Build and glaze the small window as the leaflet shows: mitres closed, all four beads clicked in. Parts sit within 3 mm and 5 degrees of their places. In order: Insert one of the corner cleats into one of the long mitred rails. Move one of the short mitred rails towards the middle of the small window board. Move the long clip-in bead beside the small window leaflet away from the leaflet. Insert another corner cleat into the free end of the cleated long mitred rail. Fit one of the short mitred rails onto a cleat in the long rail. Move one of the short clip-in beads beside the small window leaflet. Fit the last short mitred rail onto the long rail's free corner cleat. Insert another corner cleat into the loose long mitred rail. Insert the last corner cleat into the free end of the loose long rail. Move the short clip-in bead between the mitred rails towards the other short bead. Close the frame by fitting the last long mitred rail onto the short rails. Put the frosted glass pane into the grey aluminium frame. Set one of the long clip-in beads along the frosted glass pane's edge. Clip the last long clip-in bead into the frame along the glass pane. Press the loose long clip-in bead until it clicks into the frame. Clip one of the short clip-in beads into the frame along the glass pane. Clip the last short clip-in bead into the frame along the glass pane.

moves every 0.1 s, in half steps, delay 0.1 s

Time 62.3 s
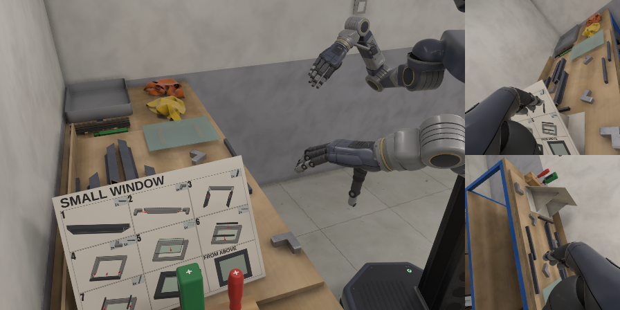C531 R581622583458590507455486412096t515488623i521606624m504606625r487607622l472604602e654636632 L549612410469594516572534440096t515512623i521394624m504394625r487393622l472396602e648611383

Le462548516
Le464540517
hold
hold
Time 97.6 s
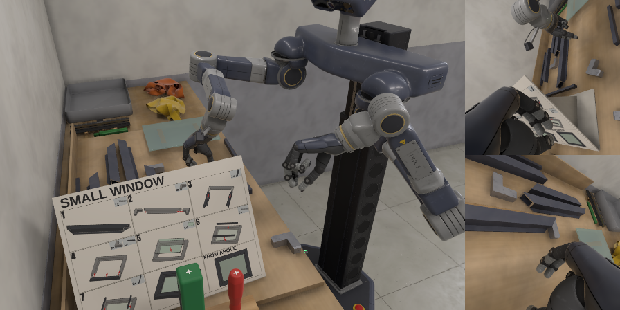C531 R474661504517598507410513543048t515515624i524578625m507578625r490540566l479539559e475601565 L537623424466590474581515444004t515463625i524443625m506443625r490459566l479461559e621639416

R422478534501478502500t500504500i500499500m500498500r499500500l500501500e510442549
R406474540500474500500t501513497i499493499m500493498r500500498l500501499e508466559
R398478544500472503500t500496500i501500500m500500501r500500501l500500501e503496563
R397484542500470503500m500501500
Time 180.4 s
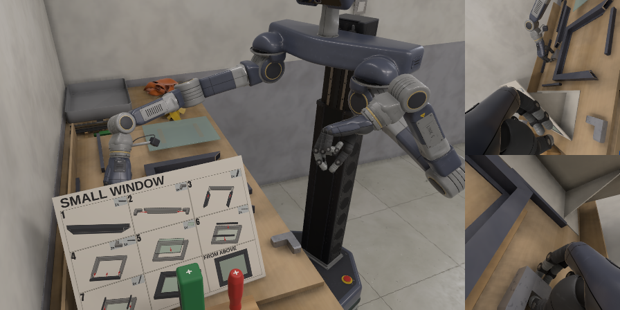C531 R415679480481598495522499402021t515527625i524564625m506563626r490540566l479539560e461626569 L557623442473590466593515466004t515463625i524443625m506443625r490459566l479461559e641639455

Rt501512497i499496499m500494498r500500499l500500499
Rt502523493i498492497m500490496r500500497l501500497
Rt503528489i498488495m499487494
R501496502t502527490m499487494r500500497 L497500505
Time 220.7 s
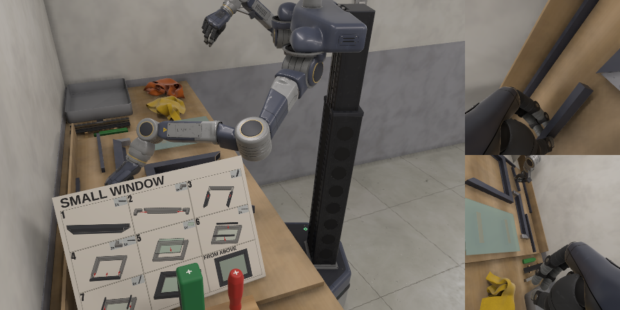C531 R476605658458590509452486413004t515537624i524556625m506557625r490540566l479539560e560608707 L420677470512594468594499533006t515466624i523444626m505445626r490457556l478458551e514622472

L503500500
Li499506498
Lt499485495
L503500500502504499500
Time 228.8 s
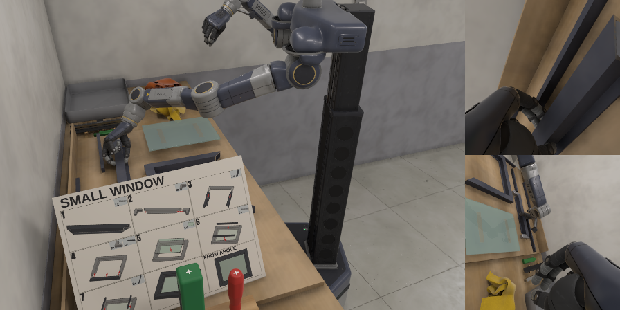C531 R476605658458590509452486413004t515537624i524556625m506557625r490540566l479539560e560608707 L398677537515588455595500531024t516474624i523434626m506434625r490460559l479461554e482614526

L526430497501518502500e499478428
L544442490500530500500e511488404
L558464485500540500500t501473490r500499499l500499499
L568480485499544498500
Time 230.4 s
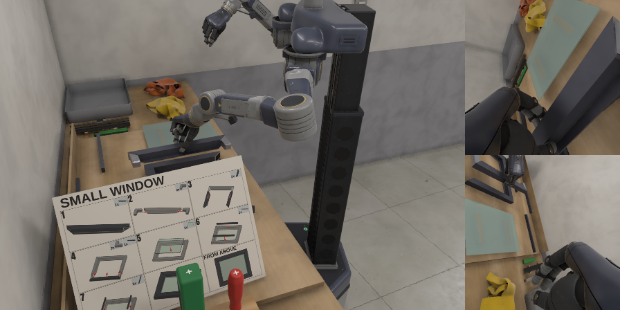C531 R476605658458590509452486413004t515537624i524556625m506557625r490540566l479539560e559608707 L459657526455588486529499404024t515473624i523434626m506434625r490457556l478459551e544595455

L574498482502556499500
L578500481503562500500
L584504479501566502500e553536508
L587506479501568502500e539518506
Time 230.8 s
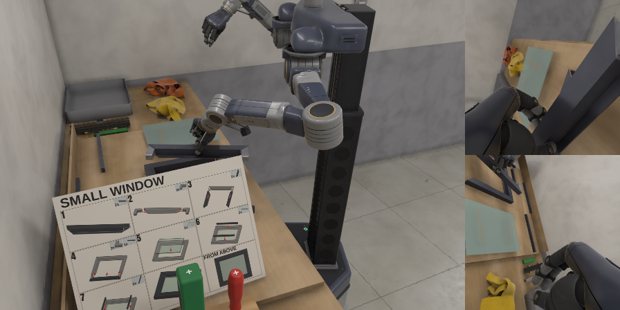C531 R476605657458590509453486413004t515537624i524556625m506557625r490540566l479539560e559608707 L476658523453588507485500401024t515473624i523434626m506434625r490457556l478459551e560605455

L587510479502570499500e524510504
L586514478500570497500e511504501
L587516479499570498500e507498499
L587518479500568500500e500492500
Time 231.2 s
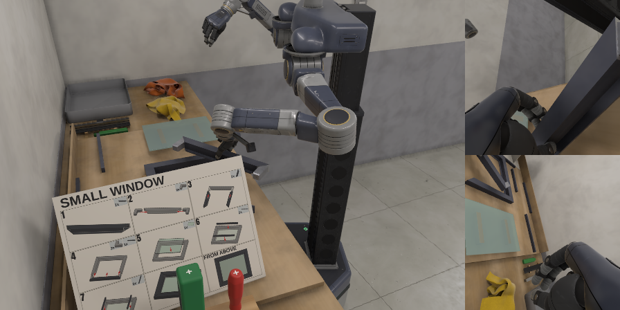C531 R476605658458590509452486413004t515537624i524556625m506557625r490540566l479539560e559608707 L493661520461588527443500418024t515473624i523434626m506434625r490457556l478459551e564607456

L586518478502568499500e496488498
L575526481500560497500e490494498
L555542488499546498500e489506499
L533550493500528500500e488514502
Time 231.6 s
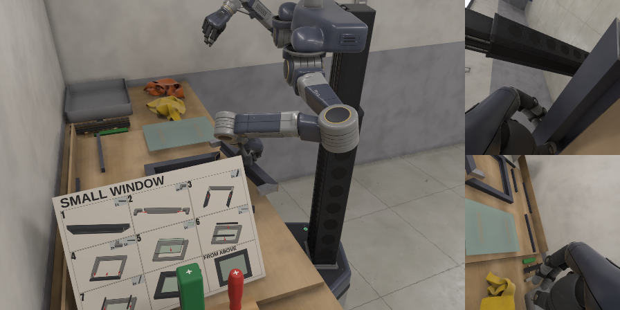C531 R476605657458590509452486413004t515537624i524556625m506557625r490540566l479539560e559608707 L512666516479588542411500455024t515473624i523434626m506434625r490457556l478459551e564605456

L516548497500512500500
L506534500
L503512500
hold
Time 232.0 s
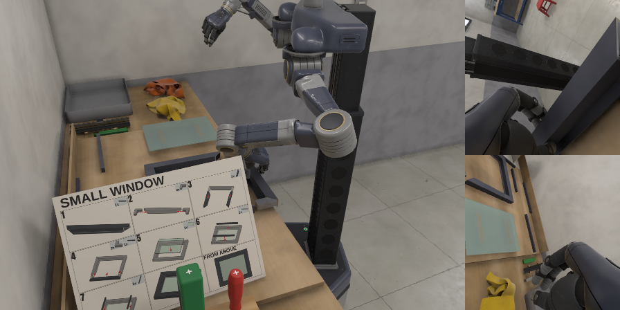C531 R476605657458590509452486413004t515537624i524556625m506557625r490540566l479539560e559608707 L516676515484588545406500467024t515473624i523434626m506434625r490457556l478459551e563609457

hold
hold
hold
L500498503
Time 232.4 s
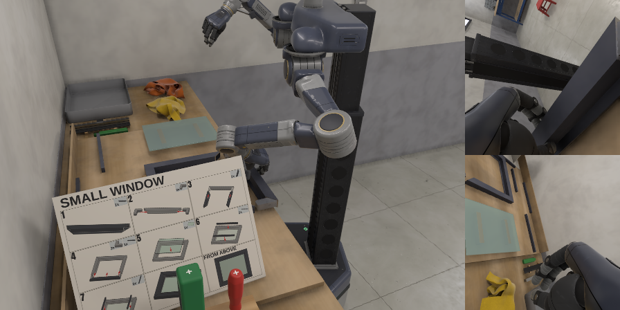C531 R476605658458590509452486413004t515537624i524556625m506557625r490540566l479539560e559608707 L516676515484588545406500467024t515473624i523434626m506434625r490457556l478459551e563609457

hold
hold
hold
L495502497499502498500
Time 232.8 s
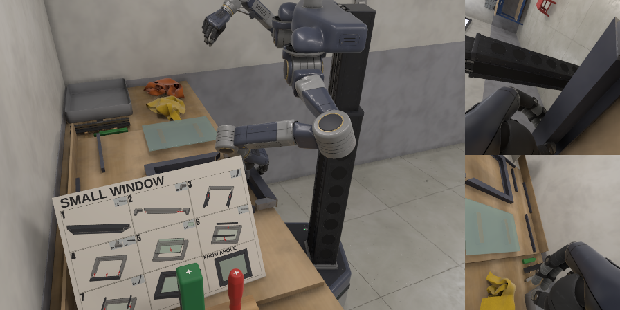C531 R476605658458590509452486413004t515537624i524556625m506557625r490540566l479539560e559608707 L516677516485588544406500467024t515473624i523434626m506434625r490457556l478459551e562610457

L488508495496502498500
L479506494
L474500491
L473498489500500500500
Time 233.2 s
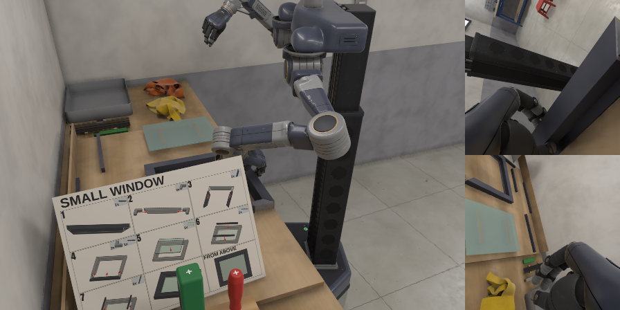C531 R476605658458590509452486413004t515537624i524556625m506557625r490540566l479539560e559608707 L513678515486589543405501468024t515473624i523434626m506434625r490457556l478459551e559610456

L473498489
L474498491e473494499
L475498492
L478498492
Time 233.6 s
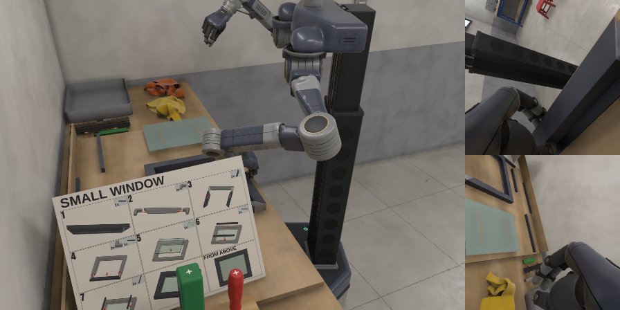C531 R476605657458590509452486413004t515537624i524556625m506557625r490540566l479539560e559608707 L506678512486589543405501468024t515473624i523434626m506434625r490457556l478459551e552610456

L481498493
L482500494
L484498493
L484498493
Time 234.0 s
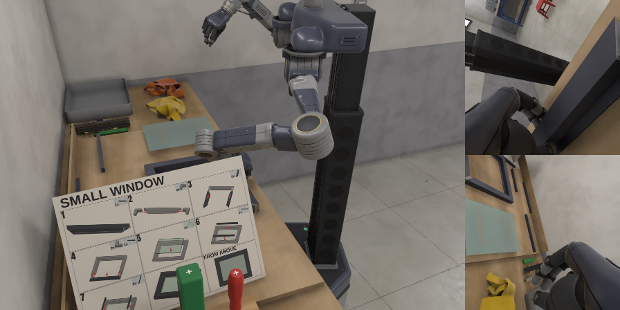C531 R476605658458590509452486413004t515537624i524556625m506557625r490540566l479539560e559608707 L502678511486589543405501468024t515473624i523434626m506434625r490457556l478459551e549611456

L485500494
L492498496
hold
hold
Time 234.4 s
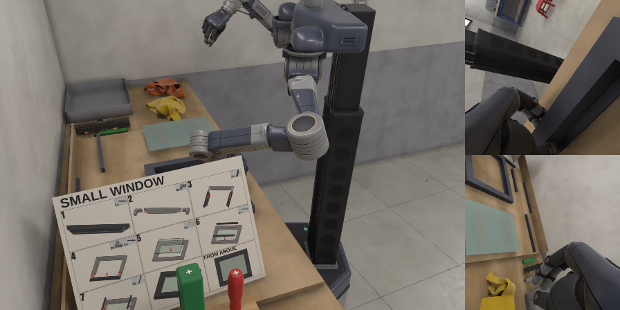C531 R476605658458590509452486413004t515537624i524556625m506557625r490540566l479539560e559608707 L498678509486589543405501468024t515473624i523434626m506434625r490457556l478459551e546611457

L500500500t500486497i499508498m500506498
Lt500499500i500500501m500501500
Lt500502500i500499500m500499500
Lt500503500i500498500m500498500
Lt500503499i500497499m500497499
Lt500507500i500492499m500492500r500501502l500501501
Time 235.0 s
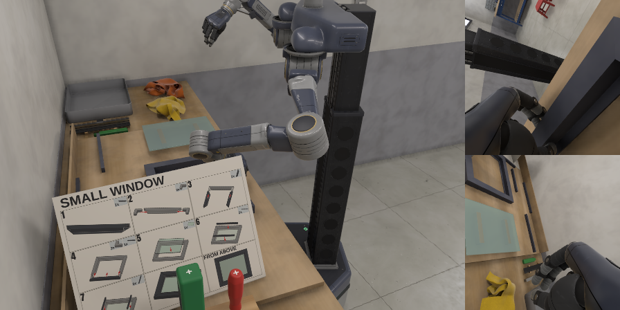C531 R476605658458590509452486413004t515537624i524556625m506557625r490540566l479539560e559608707 L498678509486589543405501468029t515475624i523432626m506432625r490457556l478459551e546611457

Lt500509500i500488499m500488500r500503503l501502505
Li500492500m500492501r500502506l500501504
Lm500497500r500501504l501502504
Li501501500l501501504
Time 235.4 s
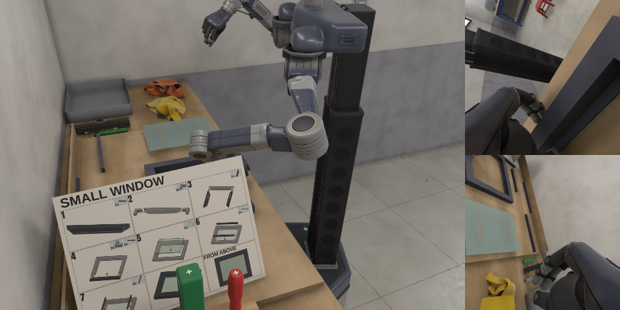C531 R476605658458590509452486413004t515537624i524556625m506557625r490540566l479539560e559608707 L498678509486589543405501468047t515484624i523421625m506421625r490460559l478460554e546611457

Lr500500502l501501504
Lr500500502l500499503
Lr500500502l500500502
Lr500500502l500500501
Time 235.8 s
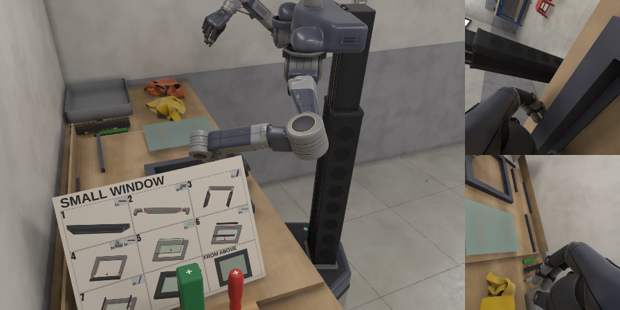C531 R476605658458590509452486413004t515537624i524556625m506557625r490540566l479539560e559608707 L498678509486589543405501468048t515485624i524422625m506421625r490460563l478461559e546611457

Lr500500502
L502486499r500500502
L502460499e500476494
L502436509500496500500e504466492
L504424523500488500500e512470493
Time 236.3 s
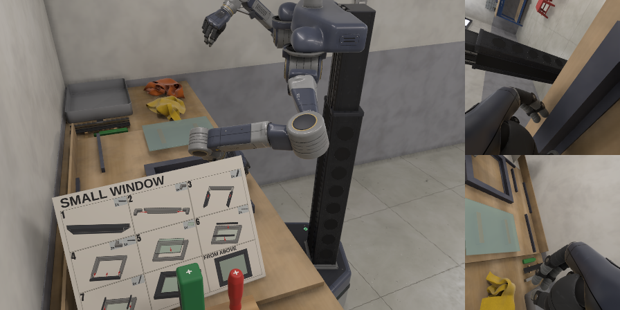C531 R476605657458590509452486413004t515537624i524556625m506557625r490540566l479539560e559608707 L498674509486589543405501468048t515485624i524422625m506421625r490460565l478461559e546609456

L506422545500474497500e520476493
L507426567502460496500e520480496
L506428581502452496500e523484496
L504428586502448496500e520480496
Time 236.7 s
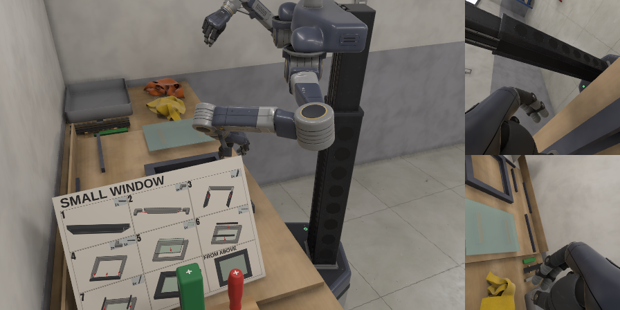C531 R476605658458590509452486413004t515537624i524556625m506557625r490540566l479539560e559608707 L498656521478590539415502447048t515485624i524422625m506421625r490460566l478461559e551602455

L497424578505442496500e523474496
L487420563505438496500e525466495
L478418542505434496500e524454498
L469418519506434498500e533444501
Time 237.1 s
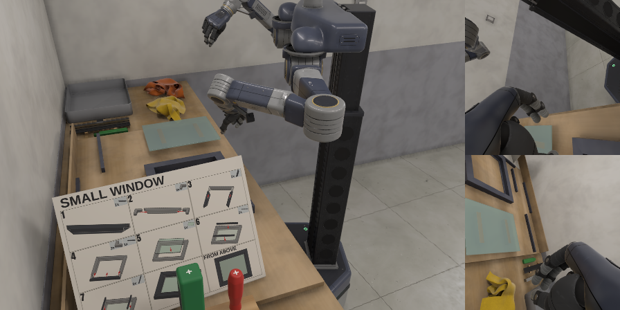C531 R476605658458590509452486413004t515537624i524556625m506557625r490540566l479539560e559608707 L496638536466590527447506415048t515485624i524422625m506421625r490460566l478461559e556593454

L461418494507434499500e544442505
L456422472507432499500e555442509
L455428449507436499500e551466512
L454436429506442500500e542504507
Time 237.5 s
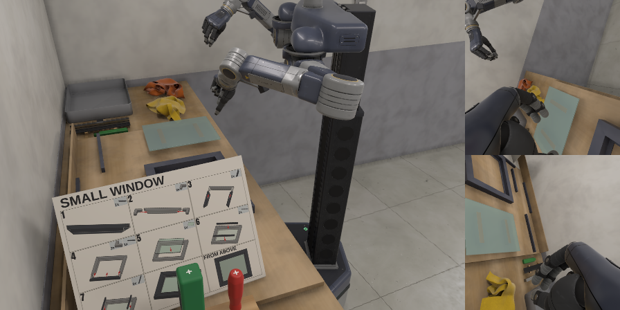C531 R476605658458590509452486413004t515537624i524556625m506557625r490540566l479539560e559608707 L488623534459590513489509401048t515485624i524422625m506421625r490460566l478461559e563582455

L455442418504448499500e528528500
L457448414504452499500e510532499
L463456424503458500500e503528497
L474464444501466502500e496520498
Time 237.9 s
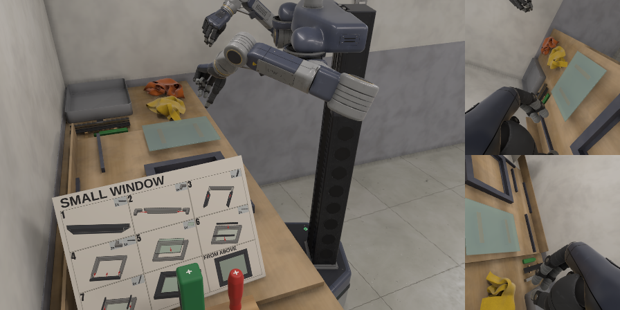C531 R476605658458590509452486413004t515537624i524556625m506557625r490540566l479539560e559608707 L478610517458591499530513405048t515485624i524422625m506421625r490460566l478461559e570586456

L485476466501478502500e499510498
Le497504500
L500498497
hold
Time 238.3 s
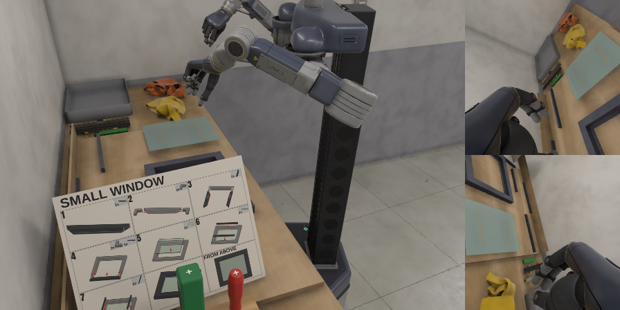C531 R476605658458590509452486413004t515537624i524556625m506557625r490540566l479539560e559609707 L474605508458590493546515412048t515485624i524422625m506421625r490460566l478461559e569589456

hold
B499502500
B495509500
B489520500
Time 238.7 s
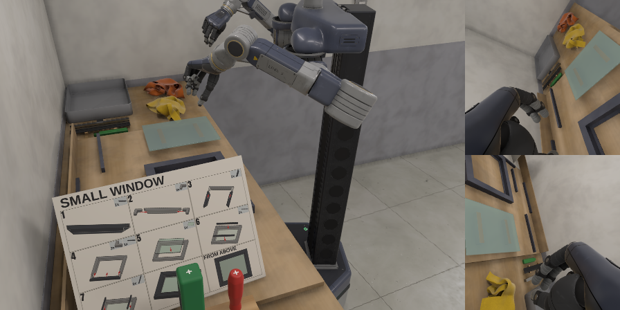C531 R476605657458590509452486413004t515537624i524556625m506557625r490540566l479539560e559608707 L474605508458590493545514412048t515485624i524422625m506421625r490460566l478461559e569589455

B483530500
B479538500
B475545499
B472550499
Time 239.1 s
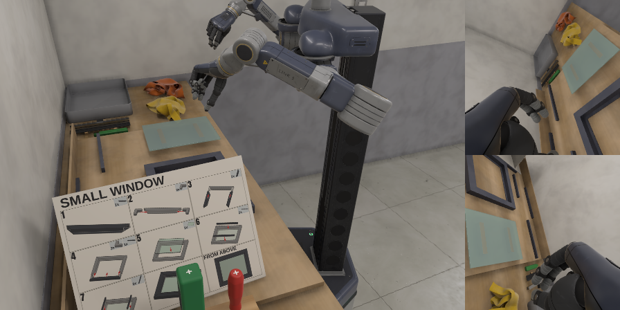C531 R483605646458590508453486413004t515537624i524556625m506557625r490540566l479539560e566608695 L480605496458590493545514412048t515485624i524422625m506421625r490460566l478461559e576589443

B470554500
B469556500
B469555499
B470553499
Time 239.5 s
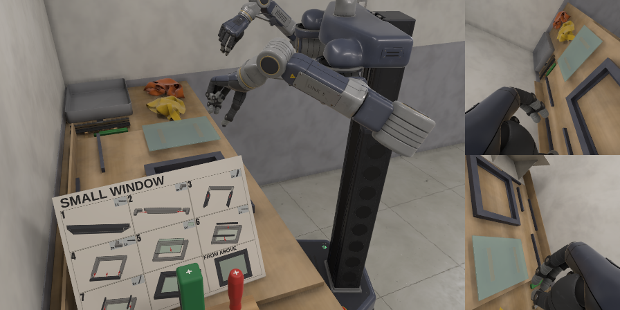C531 R496605622458590509452486413004t515537624i524556625m506557625r490540566l479539560e579608671 L493605472458590493545514412048t515485624i524422625m506421625r490460566l478461559e589589419

B473550500
B476544500
B480536500
B484527500
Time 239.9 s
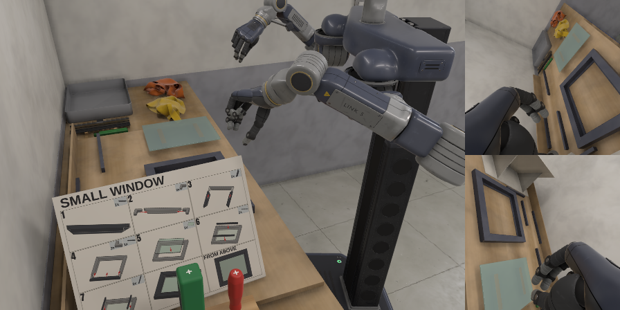C531 R508604598458590509452486413004t515537624i524556625m506557625r490540566l479539560e591608649 L505605449458590493545515412048t515485624i524422625m506421625r490460566l478461559e600589397

B490518500
B495508500
hold
hold
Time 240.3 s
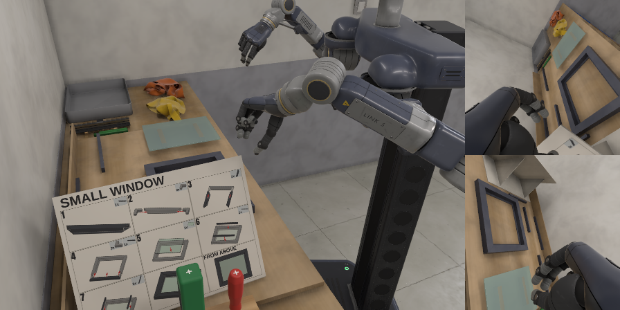C531 R513604590458590509452486413004t515537624i524556625m506557625r490540566l479539560e596609640 L510605440457590493545515412048t515485624i524422625m506421625r490460566l478461559e605589388

hold
hold
hold
hold
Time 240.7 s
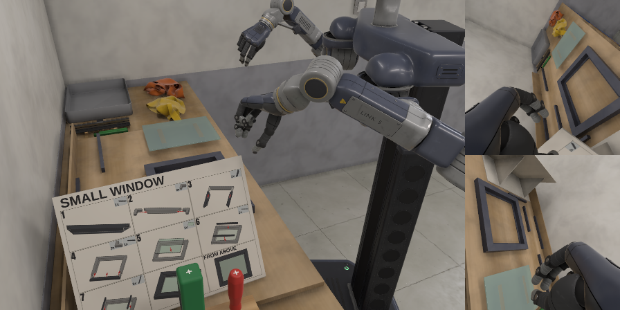C531 R512605591458590509452486413004t515537624i524556625m506557625r490540566l479539560e596608640 L510605442458590493545514412048t515485624i524422625m506421625r490460566l478461559e605589389

hold
hold
R484510493496518501500t500497500i500503500m500503500
R466522481492540499500t500489500i500512500m500511500
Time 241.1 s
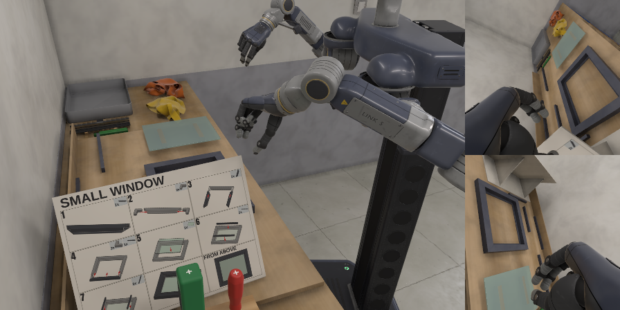C531 R512605591458590509450486414004t515537624i524556625m506557625r490540566l479539560e596608640 L510605441458590493545514412048t515485624i524422625m506421625r490460566l478461559e605589388

R453530472489556496500t500486500i500514500m500514500
R442536468486566499500i500512500
R438542466486570502500
R438544466484570503500
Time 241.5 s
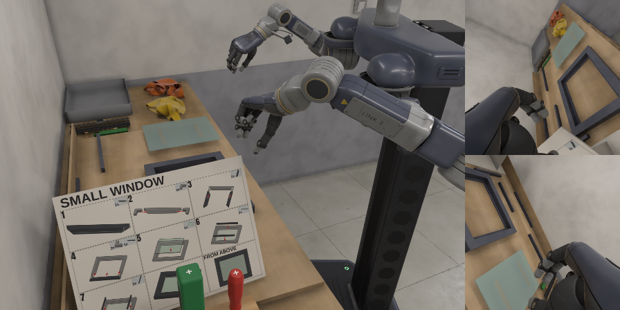C531 R502611586465592517422482440029t515525624i524569625m506569625r490540566l479539560e590603641 L510605441458590493545514412048t515485624i524422625m506421625r490460566l478461559e605589388

R436546467485570504500t500499500
R436550467485570507500e364486465
R436554467488572510500e360498451
R436558467489572512500e361512431
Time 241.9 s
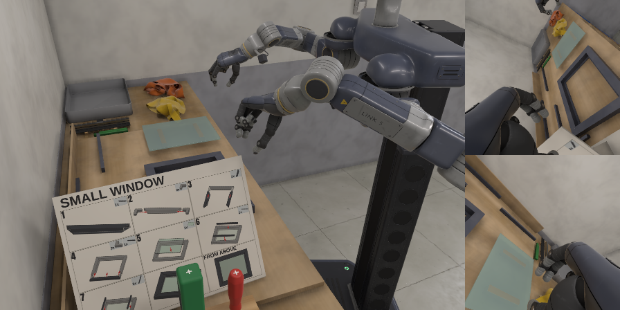C531 R488622579474594522403476490033t515523624i524571625m506571625r490540566l479539560e565597637 L510605441458590493545514412048t515485624i524422625m506421625r490460566l478461559e605589389

R435562466489572512500
R436568467492572512500
R436576467494572515500
R438578466497570515500e417550379
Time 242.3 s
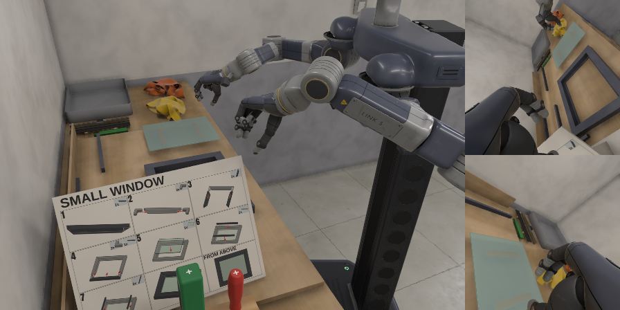C531 R474636571480594526415470543033t515523624i524571625m506571625r490540566l479539560e538603619 L510605441458590493545514412048t515485624i524422625m506421625r490460566l478461559e605589389

R442576468499566514500e435542379
R444572471499562514500e451538379
R454564476499554514500e466528390
R465552483499542511500
